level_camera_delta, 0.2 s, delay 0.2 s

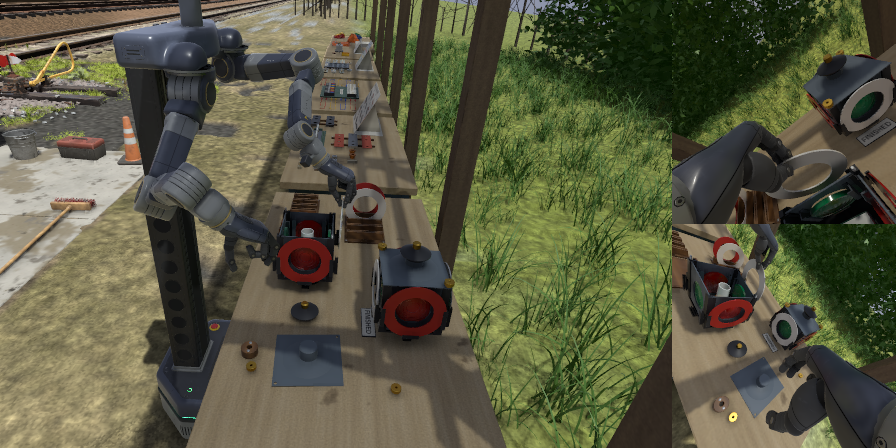R -164 539 784, 0 100 0, 88 0 47, 58, tips 15 10 124, 24 83 125, 6 83 125, -10 40 66, -21 39 59. L 47 569 1160, 11 99 0, -99 11 5, 0, tips 15 -41 124, 24 -51 126, 6 -52 124, -10 -43 56, -22 -41 51. Base. Camera 841, 2 48 87, 100 -5 0

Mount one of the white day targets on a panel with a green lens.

R500500500500500500499t500500500i500500500m500500500r500500500l500500500 L500517501500496500501t510448458i490532480m497526481r500500500l500500501 B500500500
